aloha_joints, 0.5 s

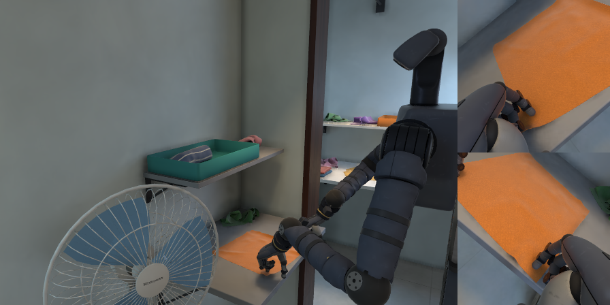R joints 38 42 -87 114 12 -61 81, 389 -88 778, -12 12 -99, 98 16 -10, 34, tips 15 13 124, 15 81 125, 6 43 74, -10 40 66, -21 40 59. L joints 4 31 -33 109 21 -62 30, 432 143 778, -13 -12 -98, -97 21 10, 34, tips 15 -14 124, 15 -82 125, 6 -43 74, -10 -40 66, -21 -40 59. Torso joints 763. Base. Camera 19 1109 1419, 52 -83 -21, -85 -53 0
[0.071, 0.545, -0.582, 1.897, 0.358, -1.084, 0.532, 0.35, 0.015, -0.014, 0.124, 0.015, -0.082, 0.125, 0.006, -0.043, 0.074, -0.010, -0.040, 0.066, -0.021, -0.040, 0.059, 0.667, 0.732, -1.524, 1.988, 0.201, -1.073, 1.415, 0.35, 0.015, 0.013, 0.124, 0.015, 0.081, 0.125, 0.006, 0.043, 0.074, -0.010, 0.040, 0.066, -0.021, 0.040, 0.059, 0.763, 0.000, 0.000, 0.000]

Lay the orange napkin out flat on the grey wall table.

[0.010, 0.572, -0.575, 1.952, 0.338, -1.082, 0.553, 0.34, 0.015, -0.013, 0.124, 0.015, -0.080, 0.125, 0.007, -0.043, 0.074, -0.010, -0.040, 0.066, -0.021, -0.039, 0.059, 0.651, 0.732, -1.527, 2.003, 0.182, -1.087, 1.425, 0.35, 0.015, 0.013, 0.124, 0.015, 0.080, 0.125, 0.006, 0.044, 0.074, -0.010, 0.040, 0.066, -0.021, 0.040, 0.059, 0.763, 0.000, 0.000, 0.000]
